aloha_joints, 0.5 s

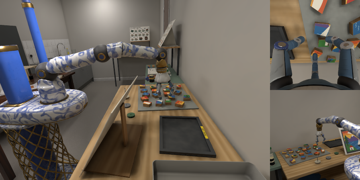R joints -3 70 18 33 -17 75 -47, 722 91 93, 7 2 -100, 51 86 5, 66, tips 0 -41 146, 35 21 147, -35 21 147. Torso joints 589. Base. Camera 635 -749 448, -10 93 -35, 99 8 -6
[-0.047, 1.222, 0.311, 0.570, -0.291, 1.304, -0.822, 0.46, 0.000, -0.041, 0.146, 0.035, 0.021, 0.147, -0.035, 0.021, 0.147, 0.589, 0.000, 0.000, 0.000]

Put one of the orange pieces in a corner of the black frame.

[-0.045, 1.214, 0.311, 0.585, -0.291, 1.298, -0.820, 0.47, 0.000, -0.042, 0.146, 0.036, 0.021, 0.147, -0.036, 0.021, 0.147, 0.589, 0.065, 0.002, 0.001]
